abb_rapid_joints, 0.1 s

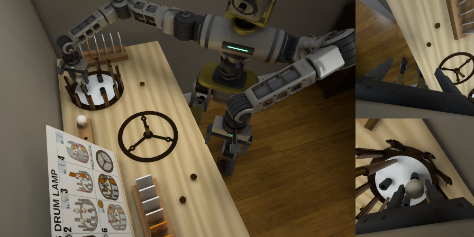R joints 91 103 -109 72 -84 72 139, 222 -680 89, 0 0 -100, 15 -99 0, 53. L joints 133 8 -135 93 -42 61 -126, 441 49 246, 0 0 -100, 0 -100 0, 110. Torso joints 456. Base. Camera 886 0 969, -56 -15 -81, -31 95 4
T_ROB_R: MoveAbsJ [90.6,103.3,-109.1,71.8,-83.9,72.5,139.0], vmax, fine, tool0;
T_ROB_R: g_MoveTo 52.8;
T_ROB_L: MoveAbsJ [132.7,8.3,-134.7,92.9,-42.4,61.2,-126.0], vmax, fine, tool0;
T_ROB_L: g_MoveTo 110.0;
Set_torso [456.5];
Set_base [0.0,0.0,0.0];

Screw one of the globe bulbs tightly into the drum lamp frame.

T_ROB_R: MoveAbsJ [94.9,103.7,-112.4,71.7,-85.1,72.7,112.9], vmax, fine, tool0;
T_ROB_L: MoveAbsJ [132.4,8.1,-134.9,93.0,-42.5,60.8,-125.9], vmax, fine, tool0;
Set_torso [459.4];
